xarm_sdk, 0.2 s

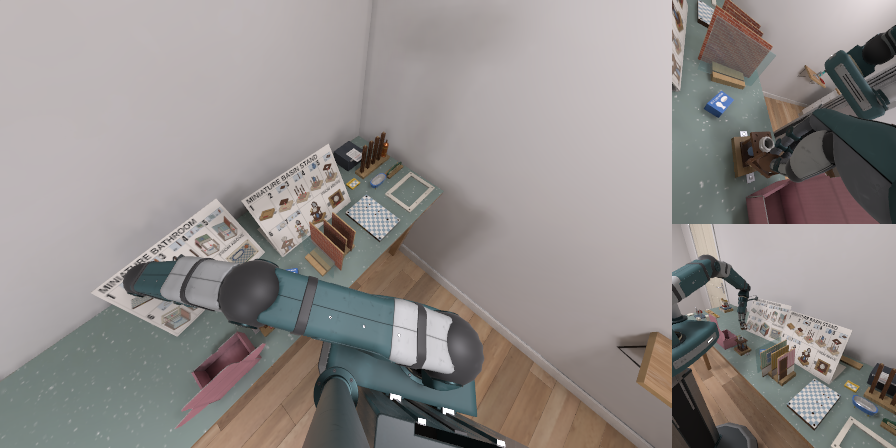R 67 528 191, -10 -3 -99, 14 -99 2, 0, tips 15 38 124, 25 53 125, 6 54 125. Base. Head 12 60. Camera 8 187 903, 49 11 -86, 22 -98 0
arm.set_servo_cartesian([67.4, 528.1, 191.2, 179.1, 5.9, 7.8])
arm.set_gripper_position(0)
arm.move_thumb(15.2, 38.4, 123.9)
arm.move_index(24.7, 52.8, 125.4)
arm.move_middle(6.2, 53.6, 125.1)
base.move(0.0, 0.0, 0.0)
head.move(12.5, 59.8)

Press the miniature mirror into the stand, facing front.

arm.set_servo_cartesian([65.9, 528.5, 191.0, 179.0, 5.7, 8.0])
arm.move_thumb(16.3, 53.4, 118.2)
arm.move_index(22.4, 45.0, 122.4)
arm.move_middle(5.6, 46.2, 121.5)
base.move(-59.7, 3.4, -7.2)
head.move(12.6, 59.8)
